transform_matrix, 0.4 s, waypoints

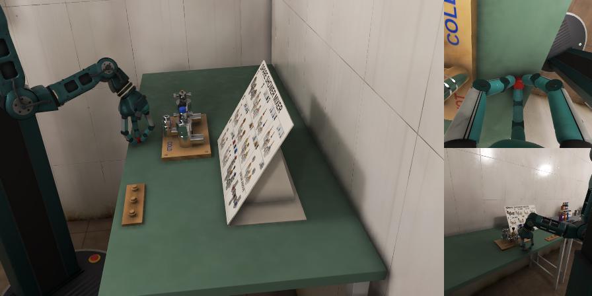R 206 299 866, 0 0 -100, -88 -48 0, 15, tips 0 -15 152, 15 9 152, -14 8 152. Base. Camera 1234 -488 1544, -56 66 -50, 78 63 -5
matrix: 0.482 -0.876 -0.002 0.206 -0.876 -0.482 -0.001 0.299 -0.001 0.002 -1.000 0.866; gripper: 0.015; thumb: 0.000 -0.015 0.152; index: 0.015 0.009 0.152; middle: -0.014 0.008 0.152
base: 0.000 0.000 0.000

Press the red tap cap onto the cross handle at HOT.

matrix: 0.482 -0.876 -0.002 0.215 -0.876 -0.482 0.000 0.322 -0.001 0.002 -1.000 0.909; gripper: 0.000; thumb: 0.000 -0.004 0.146; index: 0.000 0.000 0.143; middle: 0.001 0.000 0.143
